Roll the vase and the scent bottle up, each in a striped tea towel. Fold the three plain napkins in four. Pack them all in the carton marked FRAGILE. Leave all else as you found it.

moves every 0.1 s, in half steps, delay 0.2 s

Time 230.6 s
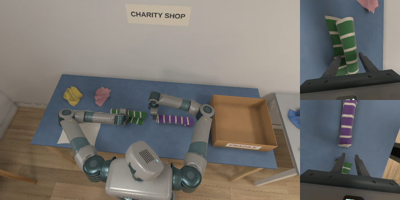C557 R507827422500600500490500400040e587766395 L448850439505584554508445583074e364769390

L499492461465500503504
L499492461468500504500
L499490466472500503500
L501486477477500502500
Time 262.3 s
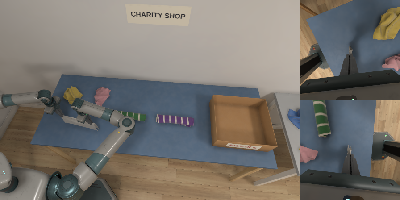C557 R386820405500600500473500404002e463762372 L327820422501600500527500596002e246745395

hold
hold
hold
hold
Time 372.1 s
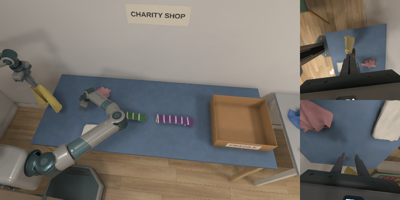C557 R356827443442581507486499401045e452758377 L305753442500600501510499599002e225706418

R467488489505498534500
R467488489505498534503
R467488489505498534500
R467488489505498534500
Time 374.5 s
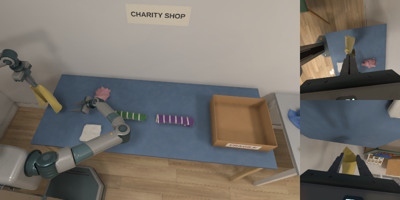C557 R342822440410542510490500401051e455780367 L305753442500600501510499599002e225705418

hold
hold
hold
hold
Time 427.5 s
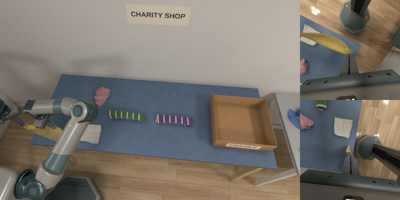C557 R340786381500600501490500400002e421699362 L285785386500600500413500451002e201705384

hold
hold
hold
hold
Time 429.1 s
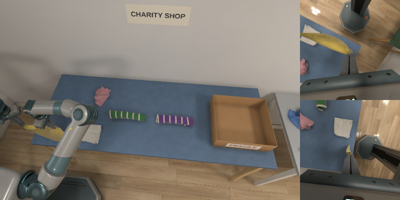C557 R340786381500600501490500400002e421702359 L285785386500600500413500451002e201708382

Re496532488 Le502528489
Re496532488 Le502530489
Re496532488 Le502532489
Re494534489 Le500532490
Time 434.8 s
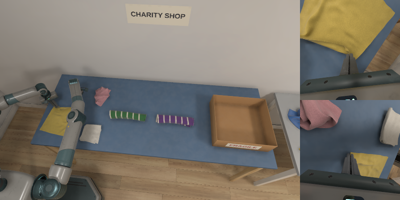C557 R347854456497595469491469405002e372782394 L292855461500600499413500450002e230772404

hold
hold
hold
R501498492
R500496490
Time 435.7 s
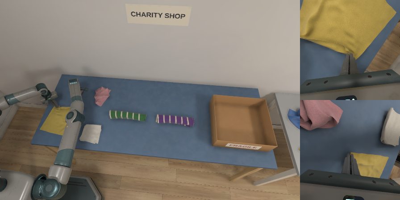C557 R347855456498595469491469405002e372782394 L292855461500600500413500450002e230772404

L501490502500502500528
L501484502500504500500
L501478502501506502500
L500476503501508502500
L501474502500510500500
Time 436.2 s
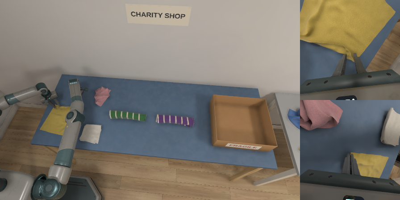C557 R347855456497595469491469405002e372782394 L292853461500600500412500452030e230771404

L500472500500510500500
L500472500500512500500
L500472500500512500500
L499472498500512500500
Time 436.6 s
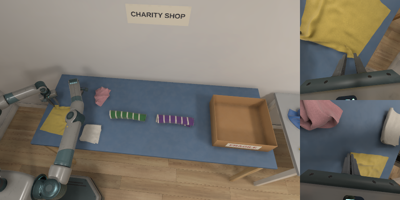C557 R347855456497595469491469405002e372782394 L292849462500600500410500457030e231770403

L500474497500510500500
L500476497500508500500
L500482497500508500500
L500486497
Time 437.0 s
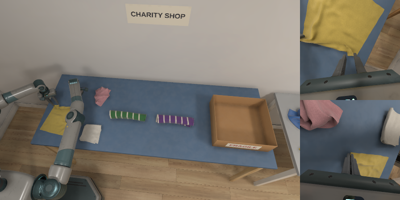C557 R347855456497595469491469405002e372782394 L292844462500600500407500464030e231768403

hold
hold
hold
R502498493 L500500500500506500496
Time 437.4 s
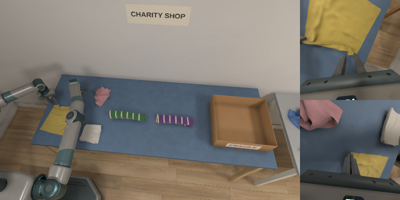C557 R347855456497595469491469405002e372782394 L292842462500600500406500467030e231767403

L501506504500510500489
R504498495 L500512507500518500500
R504498495 L502518509502524499480
L500522507502528499500e515518507
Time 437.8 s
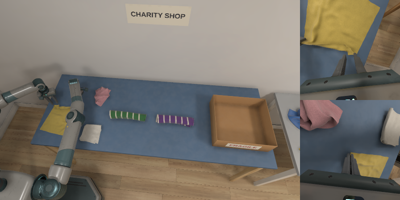C557 R348855455497595469491469405002e373782394 L292844463500600500404500472030e232768403

R505498494 L499524508502532499470
R505498494 L499524506500532500500
R505498494 L500526503500532500500
R505498494 L502528499500526500500
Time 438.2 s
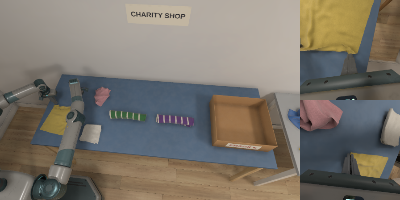C557 R348855455497595469491469405002e374782394 L292848465500600500400500491000e232771404

R505500494 L500528497503520500500
R505500494 L499524496503516500500
R505500494 L498522494500512500500
R505500494 L499518496500508500500
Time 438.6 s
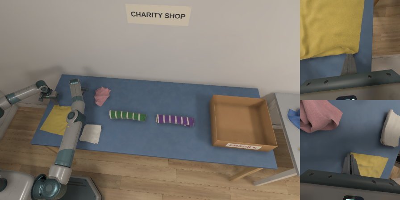C557 R349855455497595469491469405002e374782394 L292853465500600501400500505000e232774404

R505500494 L501514494500506500500
hold
hold
hold
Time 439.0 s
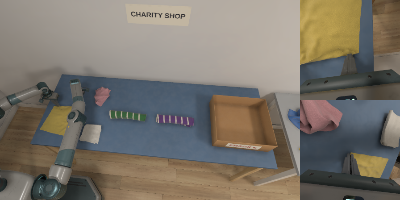C557 R350855455497595469491469405002e375782394 L292857465500600500400500510000e232776404

L499498498
hold
L500500497
L500502497
L499502498
L496502505
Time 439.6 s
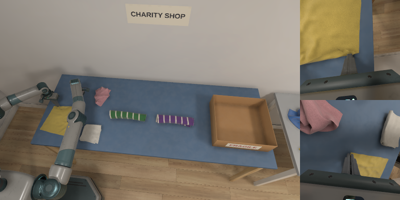C557 R350855455497595469491469405002e375782394 L292857465500600500400500510000e232777404

L493502510
L491502512
L490500513
L491500514
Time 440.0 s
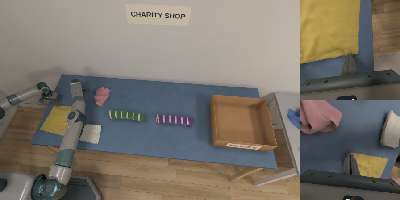C557 R350855455497595469491469405002e375782394 L291858466500600500400500510000e232778404

L491500514
L491500514
L491500514
L491502514
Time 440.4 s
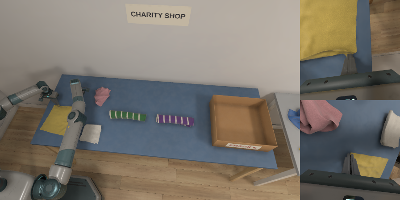C557 R350855455497595469491469405002e375782394 L289858469500600500401500510000e234779405

L490502513
L488500514
L486500515
L487502517
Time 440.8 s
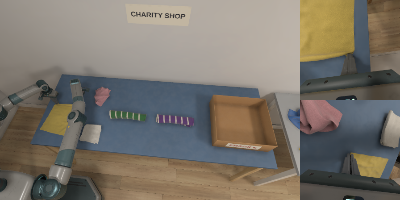C557 R350855455497595469491469405002e375782394 L287858472500600500401500510000e235780405

L489502516
L488502514
L488500514
L488502514
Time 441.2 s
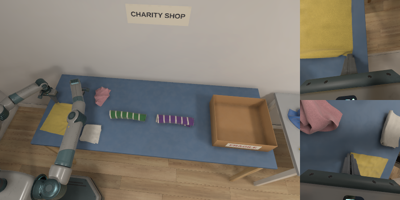C557 R350855455497595469491469405002e375782394 L286858476501600500400501510000e237781405

L488502514
L488502514
L488502514
L490502510
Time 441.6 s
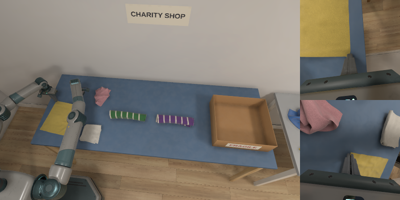C557 R350855455497595469491469405002e375782394 L284858478501600500401501510000e239782405

hold
hold
hold
R501498494498500501528
hold
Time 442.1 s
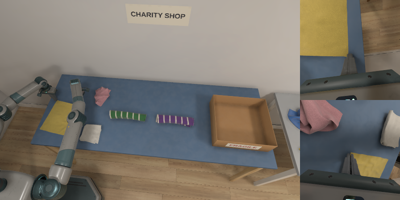C557 R350855455497595469491469405002e375782394 L283858480501600500401501510000e240782405

hold
hold
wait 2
R502498509503500500500 L498490497
R502496516 L499480496501502502510
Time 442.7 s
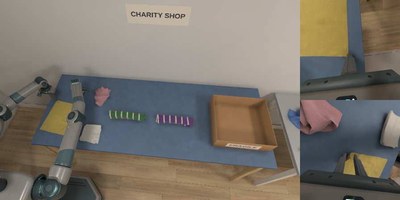C557 R350855455497595468491468406030e374782394 L283858480501600500400501510000e240782405

R500488517507500500500 L500462493501510502506
R500476510510500497503 L502452489501522502500
R504458505515500497500e541458495 L501444484500532500506
R503444500516500498500e547444493 L503442480500538500508
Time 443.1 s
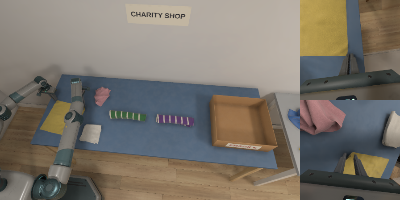C557 R350854459497596471491471405030e371782394 L282854480500600500401500514002e239779405

R503440500517500500500e548444492 L502448479500540500500
R500442500516500501500e539450489 L502456476500540500504
R499452496513502500500 L501462474500540500500
R497460490512502499503 L500466473498540501503
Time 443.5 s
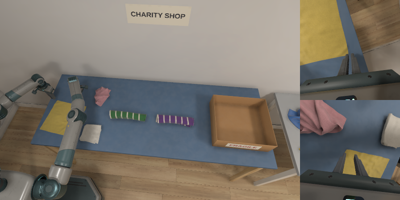C557 R350845460499598480491480402033e381771392 L283845477500600501407500536014e235774404

R496466481512504499500 L500470470498542501500
R494466475510504500500 L502470466500542500503e482480496
R492468469510504500500 L500474463500542500500
R488470464509504498500 L500476463499540498504
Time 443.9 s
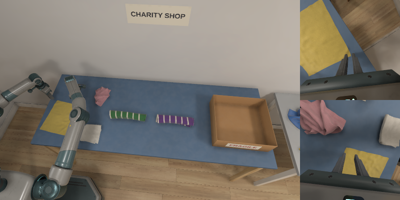C557 R350838458499599488489488401036e390763389 L283839472500600501420499559020e230770403

R487476460509504498500 L500478463499540498500
R487478460510504500500 L499480461499540498503
R488482457510504500500 L500482460500542500500
R488482457509504498500e524472482 L499484458498542501500
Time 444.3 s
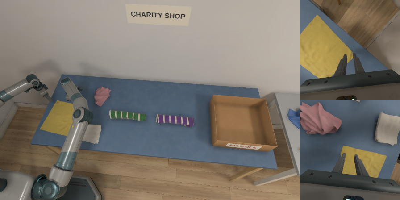C557 R348834452500600494486494401036e397756385 L283835466500600501437500578027e224767402

R487488460507504500500e517476485 L500486460498542501500
R490490463504504499500 L499488461500540500504
R490494463500504500500 L500490463500540500500e480494493
R490494463500504500500 L501490462500540500500
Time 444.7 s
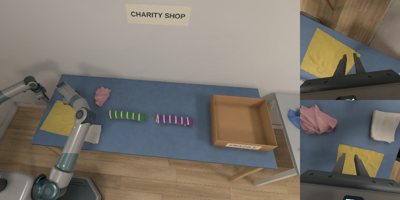C557 R345831445500600501484501401036e402751381 L283832459500600501460499592031e219766400

R489494461498504501500 L500490460498540501500
R490494460 L500492460497542500503
R490494460500504500500 L500492460499542498500
R490496460500504500500 L499494461499540498500
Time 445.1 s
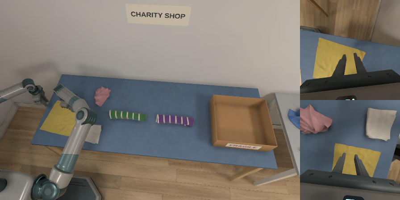C557 R344830439500600501481501402036e404749380 L283831453500600501482499598031e216765399

R490496463500504500500 L499496461500538500500
R491498464 L500496463500536500500
R493498470498502501500 L500498470500530500500e493498498
R493498478e499496498 L499498478498522501503
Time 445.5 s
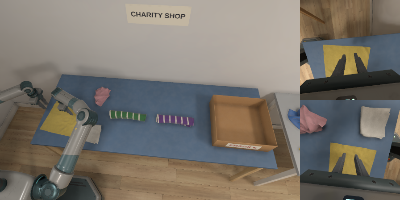C557 R342830432500600501479501402036e407747378 L283830446501600501510499599034e211765398

L499498486
hold
hold
hold
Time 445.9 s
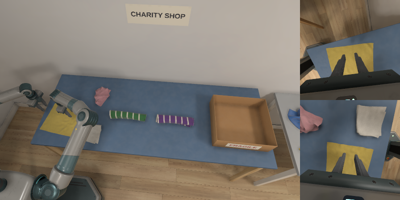C557 R341830429500600500478500402036e407746377 L283830442500600500523500597037e210765397

hold
hold
R500498497
hold
R500498500
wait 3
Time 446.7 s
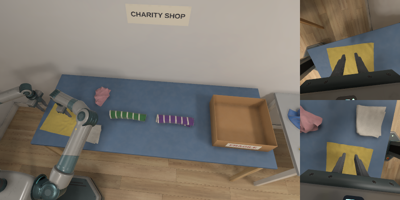C557 R341830429500600500478500402036e407746377 L283830442500600500523500597037e210765397

R500506497 L500504497
R500516497 L502514499
R499530498 L500528500
R499538498502502499500 L500538500
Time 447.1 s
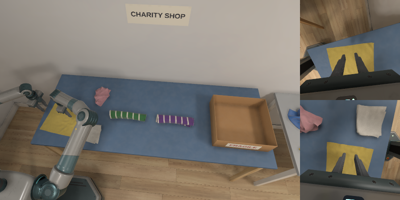C557 R341830429500600500478500402036e407746377 L283831442500600500523500597037e210765397

R497546500 L502544499
R499552498e493530515 L502548499
R499554498500500500500e492526513 L500552497
R499554498 L502552499
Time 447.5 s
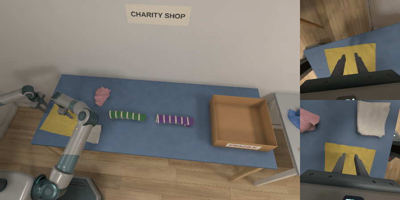C557 R340839429501600501477501403036e407751379 L283839442500600500523500597037e210770398

R499552498 L499552498
R499552498 L499552498
R500550497 L499550498
R500548497 L500546497e505522504
